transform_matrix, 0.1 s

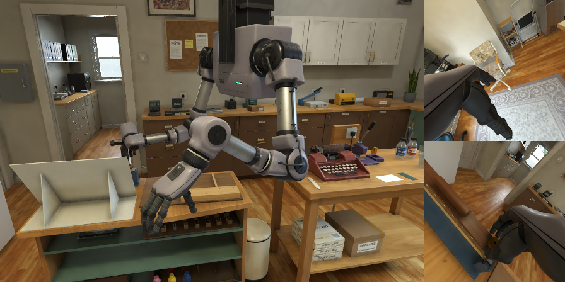R 434 -442 969, 0 0 -100, -6 -100 0, 32, tips 15 23 124, 23 71 125, 5 70 125, -11 40 65, -27 38 59. L 488 350 1126, 0 0 -100, -100 0 0, 96, tips 15 12 123, 26 -105 124, 5 -106 125, -16 -106 122, -40 -102 103. Base. Camera 666 854 1478, -48 -83 -30, -86 50 -1
right matrix: 0.998 -0.062 -0.005 0.434 -0.062 -0.998 -0.001 -0.442 -0.005 0.001 -1.000 0.969; gripper: 0.032; thumb: 0.015 0.023 0.124; index: 0.023 0.071 0.125; middle: 0.005 0.070 0.125; ring: -0.011 0.040 0.065; little: -0.027 0.038 0.059
left matrix: 0.001 -1.000 0.002 0.488 -1.000 -0.001 -0.002 0.350 0.002 -0.002 -1.000 1.126; gripper: 0.096; thumb: 0.015 0.012 0.123; index: 0.026 -0.105 0.124; middle: 0.005 -0.106 0.125; ring: -0.016 -0.106 0.122; little: -0.040 -0.102 0.103
base: 0.000 0.000 0.000

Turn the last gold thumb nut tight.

right matrix: 0.960 0.279 -0.003 0.433 0.279 -0.960 0.002 -0.440 -0.003 -0.003 -1.000 0.970; ring: -0.011 0.040 0.066
left matrix: 0.001 -1.000 0.002 0.488 -1.000 -0.001 -0.001 0.350 0.001 -0.002 -1.000 1.125
